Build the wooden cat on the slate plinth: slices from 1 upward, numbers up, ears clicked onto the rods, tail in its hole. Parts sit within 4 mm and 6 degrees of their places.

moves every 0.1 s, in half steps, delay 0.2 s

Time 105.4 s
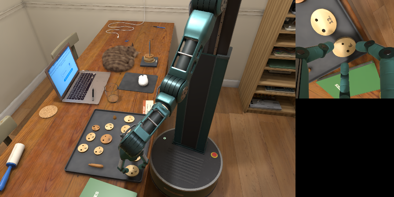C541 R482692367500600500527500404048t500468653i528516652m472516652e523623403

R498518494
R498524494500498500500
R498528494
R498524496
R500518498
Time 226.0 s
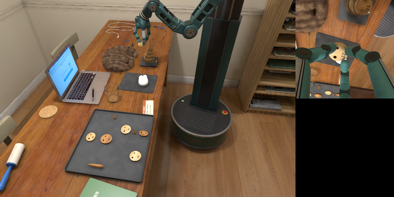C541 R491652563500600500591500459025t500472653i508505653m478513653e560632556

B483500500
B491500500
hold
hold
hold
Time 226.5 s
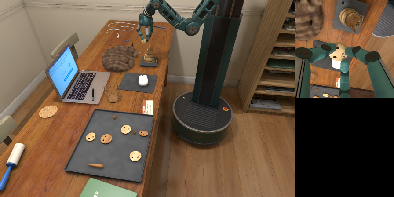C541 R495652571500600500591500459025t500472653i508505653m478513653e565632566

hold
hold
hold
hold
hold
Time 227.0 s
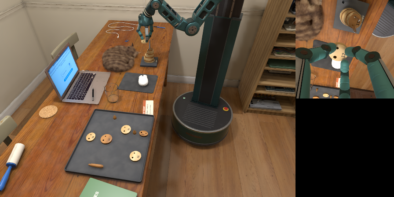C541 R495652571500600500591500459025t500472653i508505653m478513653e565632566

R510500516500502500500
R525500537
R541506559500502502500
R548510569
R537514551500496500500
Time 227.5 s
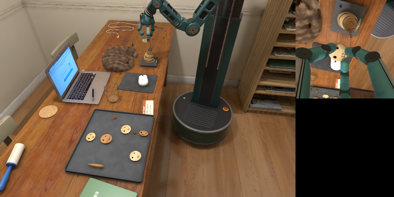C541 R498652575500600500591500458025t500472653i508505653m478513653e566633568

R519512526500490498500
R506508508
hold
hold
hold
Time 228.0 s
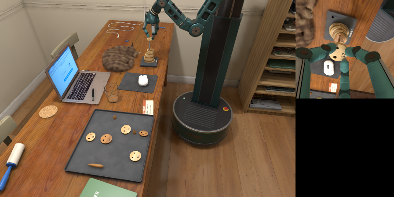C541 R504654584500600500593500462025t500472653i508505653m478513653e573636572

hold
R500504498
R500508498
R500512498500498500500
R500512500
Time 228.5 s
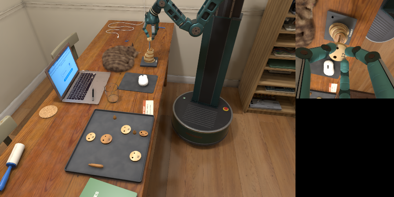C541 R504655584500600500593500462025t500472653i508505653m478513653e573637572

R502512500
R502510500
R500510500
R500510500
hold
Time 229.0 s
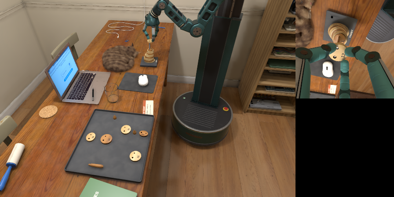C541 R505658584500600500593500463025t500473653i508504652m478513653e575637572

hold
hold
R500512500
R500528500
R500544500
R500550500
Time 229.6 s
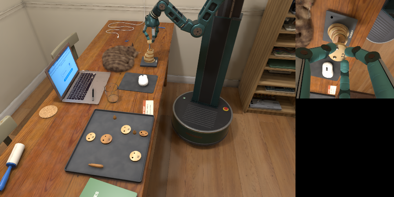C541 R505659584500600500593500463025t500473653i508504652m478513653e576638572

R500546500
R500534500i493496496
R500518500t500505498i499499498m506497497
Rt500501499i510506500m500500499
Rt500497499i518510500m496502499
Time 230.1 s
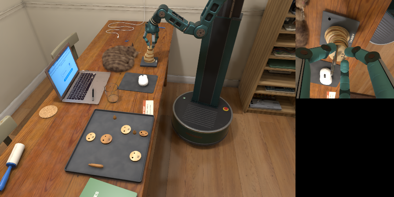C541 R505670584500600500593500463024t500473653i507504652m478513653e581640571

Rt500497500i519511501
Rt500497500i512507501m496502500
hold
hold
R500500500
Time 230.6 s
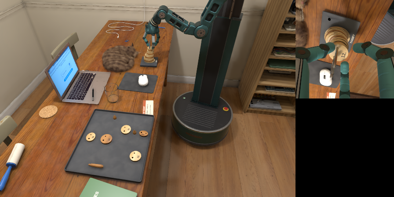C541 R505671584500600500593500463042t500470652i525514652m474515652e581640571

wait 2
R500478500
R500454500i501501500
R500422496
R502408486500502500500
R511426452500506500500
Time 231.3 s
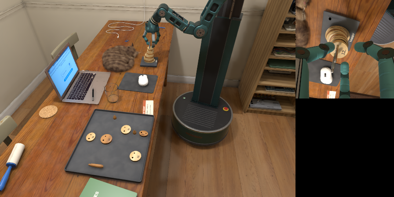C541 R505667584500600500593500463044t500469652i526515652m473515652e580639571

R520460416500510498500
R527490391500512498500
R529506387500514498500
R529518389500516498500
R527524391498516500500
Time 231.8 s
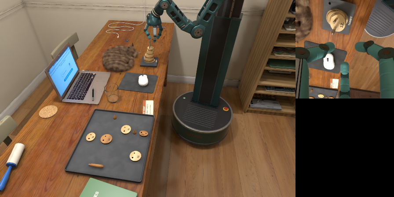C541 R508652570500600500590501457045t500469652i527516652m473515652e575637566

R530528393498516500500
R530532395500518500500
R530534395500518498500
R530536395500518500500
R530540397498518500500
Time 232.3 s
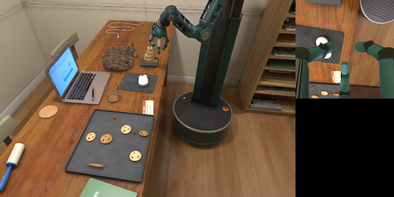C541 R515659542500600501583501445045t500469652i527516652m473515652e580638555

R530544399498516500500
R530548401498516498500
R532552403500516500500
R530558407498516500500
R530564411498516500500
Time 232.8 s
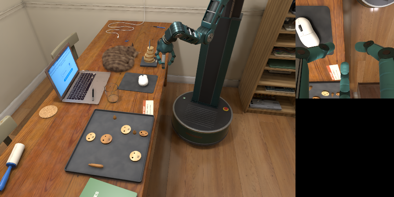C541 R523669516500600501574500433045t500469652i527516652m473515652e581636544

R528570417498516500500
R524574427498512500500
R519564448498508500500
R511548468
R506526486498502500500
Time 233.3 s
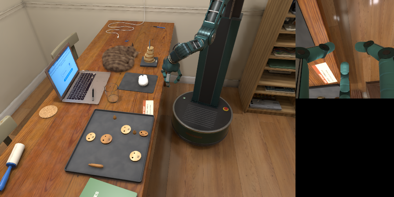C541 R530686494500600501564501423045t500469652i527516652m473515652e581631532

hold
hold
hold
hold
B505500500
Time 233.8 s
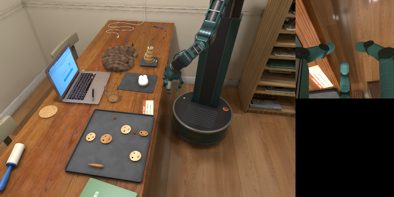C541 R531693490500600500563500422045t500469652i527516652m473515652e581630529

B513500500
B523500500
B532500500
B541500500
R498502496 B549500501
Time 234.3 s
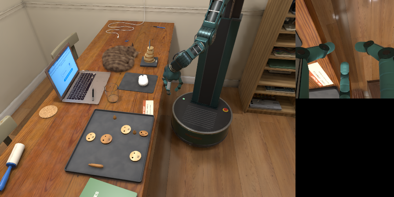C541 R530692486500600499563500422045t500469652i527516653m473515652e579630525

B557500501
B563500501
B567500500
B570500501
B573500501
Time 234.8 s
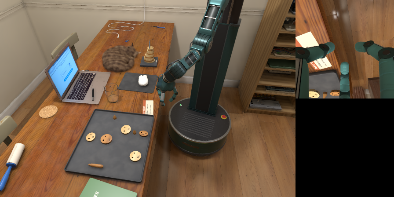C541 R519692462500600500563500422045t500469652i527516653m473515652e568630502

B575500501
B574500501
B572500501
B569500501
B565500500
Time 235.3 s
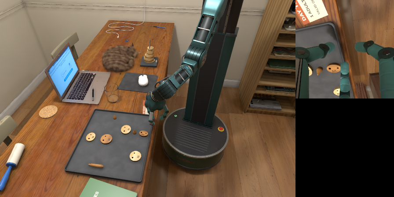C541 R505693428500600500563500422045t500469652i527516652m473515652e554630468

B559500500
B552500500
R500498502500500500500 B545500501
B536500501
B527500500
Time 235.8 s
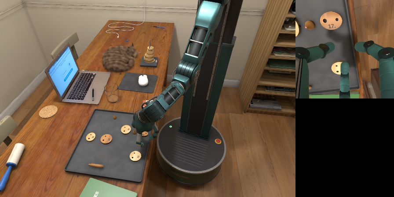C541 R492693398500600500563500422045t500469652i527516653m473515652e541630438

B518500500
hold
hold
hold
hold
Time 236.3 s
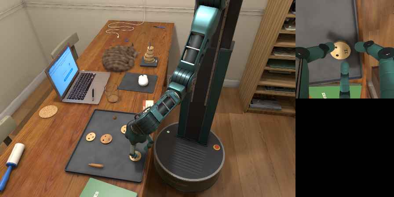C541 R487693386500600500563500423045t500469652i527516652m473515652e536629427

hold
R500502498
hold
hold
hold
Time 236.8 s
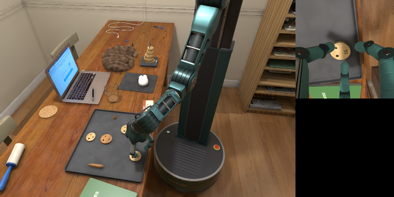C541 R487693387500600500563500423045t500469652i527516652m473515652e536629427

R492500492500502500500
R482502484
R482510484
R488520490
R492526494
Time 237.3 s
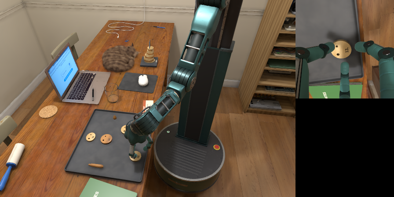C541 R486693385500600500563500422045t500469652i527516653m473515652e534628425

R492524494
R496520496
R498514496
R500508498
R500504500
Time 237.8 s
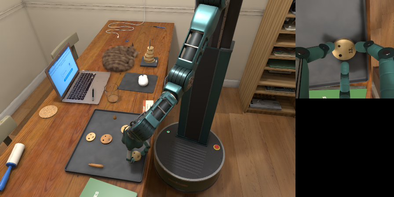C541 R483698383500600500563500422045t500469652i527516652m473515652e531624421

hold
Rt500502500i498499500m502499500
Rt500504500i496497500m504498500
Rt500504500
Rt500504500i499499500m504498500
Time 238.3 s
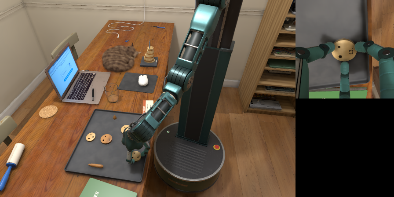C541 R483700383500600500563500422043t500470652i526515652m474515652e531624421

Rt500504500m504498500
Rt500504500i501500500m504498500
Rt500504500m504497500
Rt500501500i499499500m501499500
Rt500504498i494497498m505497498
Rt500507497i490494496m509495496
Rt500509496i488493495m512493494
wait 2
R500498502
R500492502
R500472500t500508497i490494496m510494496
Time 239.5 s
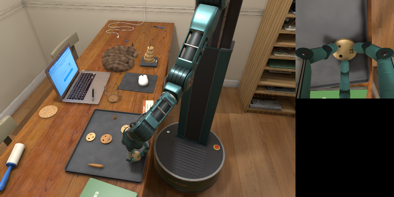C541 R483699383500600500562500422036t500475652i524514652m478513653e531624421

R500450502t500507498i492495497m509495497
R494422510498498502500
R484404520498494502500t500507497i491495496m510494496
R473398535498490502500t500508497i490494496m511494495
R463404547498488504500t500509496i489493495m512493494
